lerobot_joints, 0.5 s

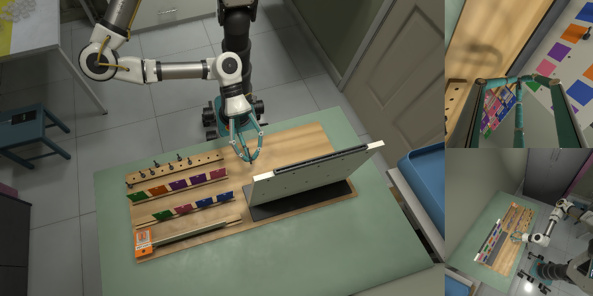R joints 49 42 -103 126 -11 -78 91, 508 -41 105, 75 14 -65, 63 16 76, 10, tips 0 -11 199, 10 6 199, -11 6 199. Torso joints 455. Base. Camera 851 -149 889, -44 3 -90, 13 99 -4
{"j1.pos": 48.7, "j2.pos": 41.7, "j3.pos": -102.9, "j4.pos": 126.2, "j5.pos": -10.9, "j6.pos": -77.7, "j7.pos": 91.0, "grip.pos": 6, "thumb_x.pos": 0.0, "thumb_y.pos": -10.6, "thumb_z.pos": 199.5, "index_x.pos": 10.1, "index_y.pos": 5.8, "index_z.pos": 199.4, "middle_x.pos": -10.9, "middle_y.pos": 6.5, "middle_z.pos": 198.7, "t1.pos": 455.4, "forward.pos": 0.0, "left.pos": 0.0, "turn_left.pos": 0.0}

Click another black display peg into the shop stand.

{"j1.pos": 41.8, "j2.pos": 26.2, "j3.pos": -105.5, "j4.pos": 106.2, "j5.pos": -40.4, "j6.pos": -81.8, "j7.pos": 103.6, "grip.pos": 0, "thumb_x.pos": 0.0, "thumb_y.pos": -2.6, "thumb_z.pos": 196.9, "index_x.pos": -0.2, "index_y.pos": -0.7, "index_z.pos": 195.3, "middle_x.pos": -2.2, "middle_y.pos": 1.6, "middle_z.pos": 195.4, "t1.pos": 455.7, "forward.pos": 0.0, "left.pos": 0.0, "turn_left.pos": 0.0}
